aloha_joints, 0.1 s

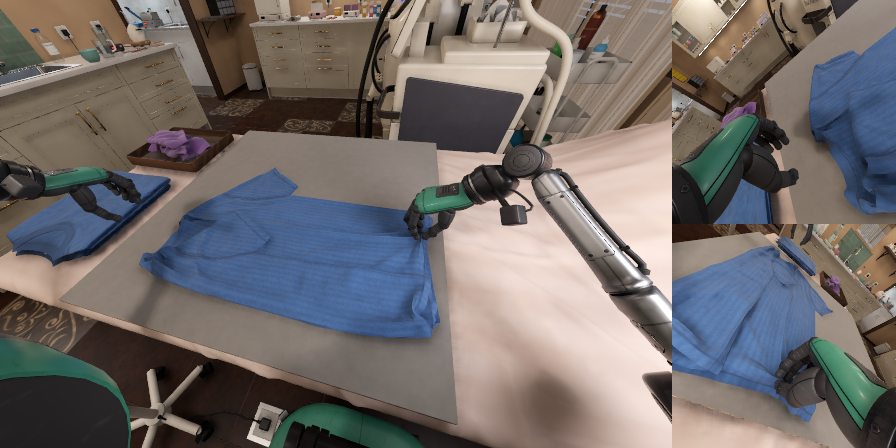R joints 57 27 -37 91 76 -84 -44, 537 -60 820, -1 4 -100, 10 99 4, 2, tips 16 39 123, 21 56 125, 4 57 125, -13 53 122, -28 55 110. L joints -12 55 56 96 76 -75 -24, 418 610 890, 14 0 -99, -99 1 -14, 39, tips 15 -20 125, 21 -74 125, 4 -74 126, -13 -75 122, -28 -76 109. Torso joints 173. Base. Head 15 35. Camera 178 23 1215, 65 21 -73, 25 -97 -6
[-0.207, 0.952, 0.971, 1.680, 1.328, -1.305, -0.423, 0.41, 0.015, -0.020, 0.125, 0.021, -0.074, 0.125, 0.004, -0.074, 0.126, -0.013, -0.075, 0.122, -0.028, -0.076, 0.109, 0.991, 0.471, -0.644, 1.582, 1.326, -1.474, -0.769, 0.02, 0.016, 0.039, 0.123, 0.021, 0.056, 0.125, 0.004, 0.057, 0.125, -0.013, 0.053, 0.122, -0.028, 0.055, 0.110, 0.173, 0.000, 0.000, 0.000, 0.263, 0.611]

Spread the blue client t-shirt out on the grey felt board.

[-0.207, 0.952, 0.971, 1.680, 1.329, -1.305, -0.424, 0.41, 0.015, -0.020, 0.125, 0.021, -0.074, 0.125, 0.004, -0.074, 0.126, -0.013, -0.074, 0.121, -0.028, -0.076, 0.109, 1.057, 0.421, -0.656, 1.447, 1.312, -1.471, -0.815, 0.03, 0.016, 0.037, 0.124, 0.021, 0.055, 0.125, 0.004, 0.057, 0.124, -0.013, 0.053, 0.122, -0.028, 0.055, 0.110, 0.173, 0.000, 0.000, 0.000, 0.263, 0.611]
